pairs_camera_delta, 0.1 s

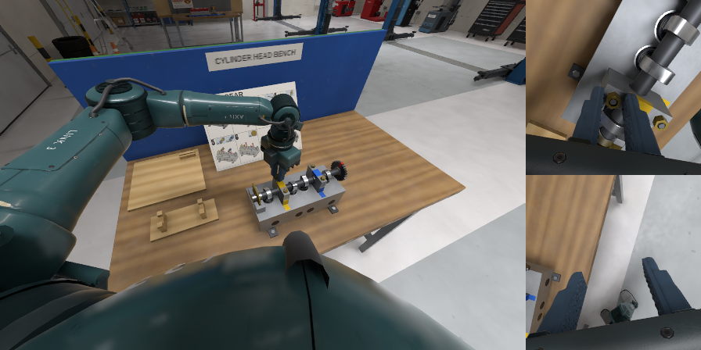R 472 -25 259, 20 44 88, 76 50 -42, 58. L 46 -2 543, 0 66 75, 62 59 -52, 21. Base. Head 10 49. Camera 567, 0 -66 -75

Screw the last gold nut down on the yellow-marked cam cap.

L: rotation rx=+0.0 ry=-19.8 rz=-22.5
